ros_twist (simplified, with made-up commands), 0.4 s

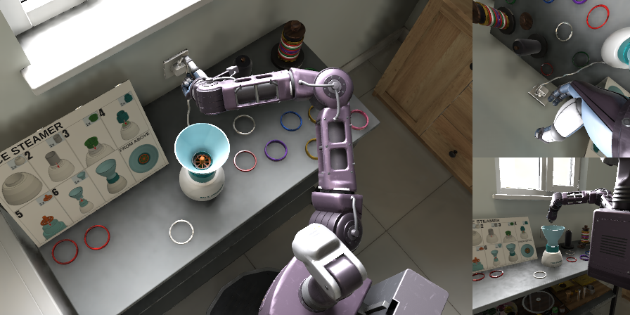R 582 -343 278, 87 -48 -11, -15 -4 -99, 52, tips 12 7 104, 20 71 105, 5 72 105, -8 34 55, -18 33 50. Base. Camera 167 222 1306, 16 -37 -91, -84 -53 7

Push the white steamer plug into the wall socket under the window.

finished: true
